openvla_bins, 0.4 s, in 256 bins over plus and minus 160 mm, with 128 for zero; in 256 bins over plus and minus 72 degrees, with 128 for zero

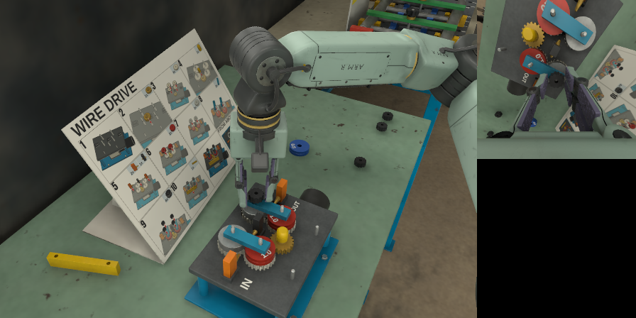R 30 55 714, 0 76 65, -100 0 1, 31. Base. Camera 1467, 0 -76 -65

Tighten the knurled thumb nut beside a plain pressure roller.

128 128 128 128 75 84 0 128 128 128
